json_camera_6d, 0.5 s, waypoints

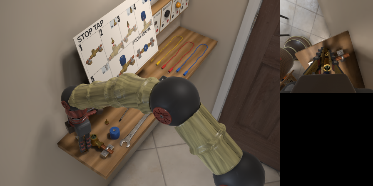R -220 202 1159, -3 67 74, -57 -62 54, 13. Camera 1040, 3 -67 -74
{"arm": {"position": [-0.220, 0.202, 1.159], "rotation": [-0.824, 0.403, -0.397, -0.565, -0.622, 0.541], "gripper": 0.013}}

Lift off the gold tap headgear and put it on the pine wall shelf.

{"arm": {"position": [-0.220, 0.201, 1.159], "rotation": [-0.825, 0.403, -0.396, -0.564, -0.622, 0.543], "gripper": 0.026}}
